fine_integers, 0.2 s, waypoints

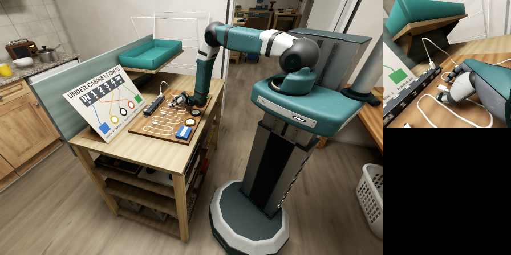R 202 -620 42, 67 -55 -50, -63 -77 0, 21, tips 15 22 125, 15 72 125, 7 44 74. Base. Camera 696 269 644, -46 -63 -62, -80 60 -2
20161,-62013,4214,23214,-8271,13338,2113,1549,2181,12470,1498,7190,12542,663,4400,7365,0,0,0

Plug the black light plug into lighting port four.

20306,-62864,3399,23238,-8251,13354,2094,1554,2183,12474,1484,7185,12538,660,4404,7380,13,0,-2
